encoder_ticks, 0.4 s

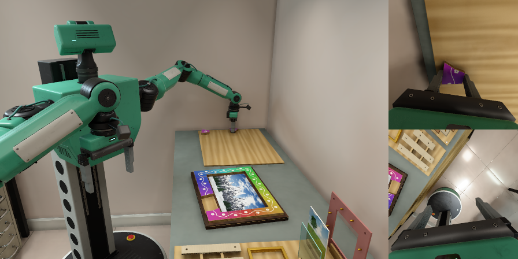R joints 85 49 -58 123 -77 115 -105, 448 -224 293, 0 -1 -100, 0 -100 1, 110. L joints 59 109 -97 69 115 -61 -22, 181 890 28, 0 0 -100, 44 -90 0, 50. Torso joints 556. Base. Camera 981 -581 638, -57 75 -35, 80 60 -1
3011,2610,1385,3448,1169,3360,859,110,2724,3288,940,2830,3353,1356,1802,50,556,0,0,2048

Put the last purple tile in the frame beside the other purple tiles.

3011,2611,1385,3448,1169,3360,859,110,2717,3307,975,2851,3337,1332,1814,40,556,0,0,2048
